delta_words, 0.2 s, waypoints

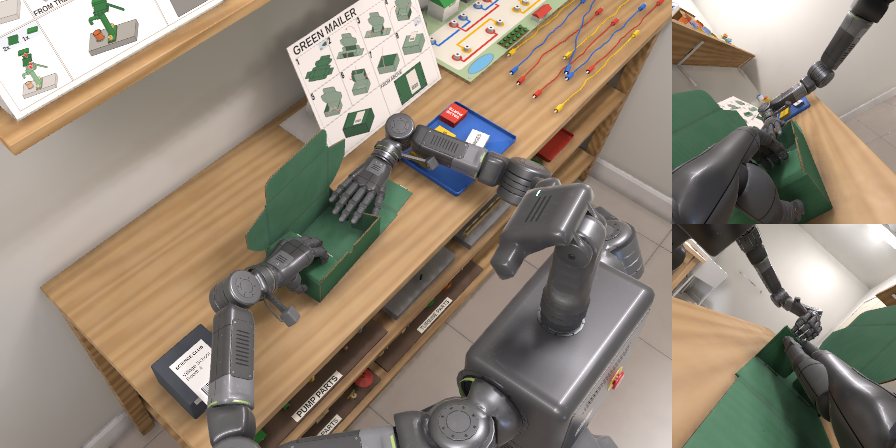R 74 1208 907, -36 81 -47, -35 -58 -73, 30, tips 56 104 74, 27 144 96, 4 154 102, -17 145 97, -40 123 85. L -26 1129 709, 33 89 30, -52 44 -73, 55, tips 15 -11 124, 21 -81 126, 4 -81 125, -12 -81 122, -28 -83 109. Base. Camera 2018, 1 81 59, 100 -2 0

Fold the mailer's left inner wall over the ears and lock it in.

R right 2 down 10 near 1 tipaway 1 tipright 1 close 3i501494507m500500500r500501500l500495506 L left 2 down 9 away 1 tipnear 12 cw 2 tipright 1 close 6t500495500i500504500m499499500r500503500l500503500 B500500500
